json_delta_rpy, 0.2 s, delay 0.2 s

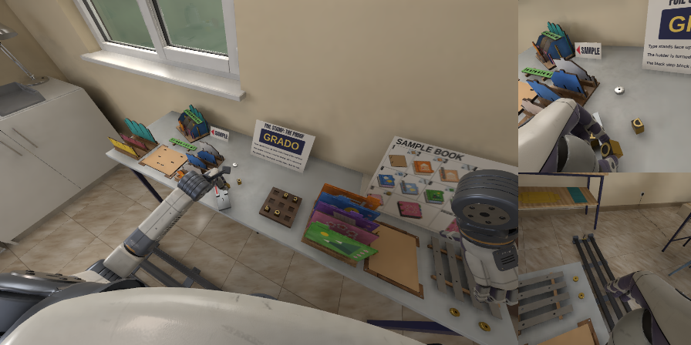R 298 -431 1007, 30 -27 -92, -86 -49 -14, 96, tips 15 -12 123, 21 106 124, 4 106 125, -13 107 122, -28 104 102. L 522 224 833, 18 -33 -92, -88 -48 0, 6, tips 15 -33 124, 15 -62 125, 7 -45 63, -10 -41 57, -21 -41 52. Base. Head 10 50. Camera 126 13 1427, 63 11 -77, 17 -99 0

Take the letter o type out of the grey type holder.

{"left": {"position": {"x": 3.3, "y": -13.2, "z": -0.3}, "rotation": {"roll": 6.8, "pitch": 3.4, "yaw": 0.3}, "grip": 0.00}}
